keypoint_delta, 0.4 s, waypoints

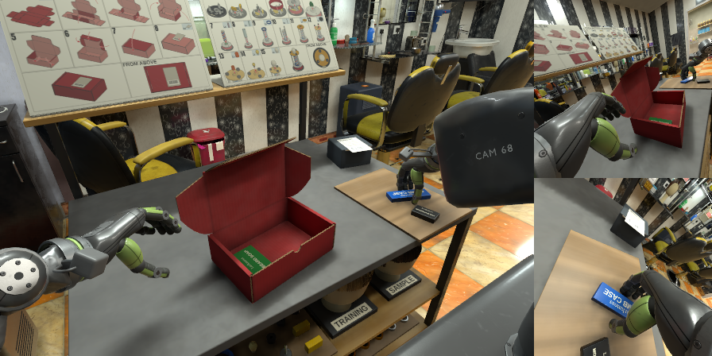R 391 483 748, 0 100 -1, -11 1 99, 54, tips 15 13 125, 21 81 126, 4 82 125, -12 82 121, -27 84 109. L -179 352 394, 47 80 38, -6 46 -89, 60, tips 15 -9 124, 21 -84 125, 4 -84 125, -13 -85 122, -27 -83 111. Base. Camera 1366, -2 49 87, 100 3 0

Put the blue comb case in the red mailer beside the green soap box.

R500500499498500511501500490t500505500i500495500m500495500r500495500l500493500 L500500500499502496500498504t500500500i500500500m500500500r500500500l499496499 B500500500
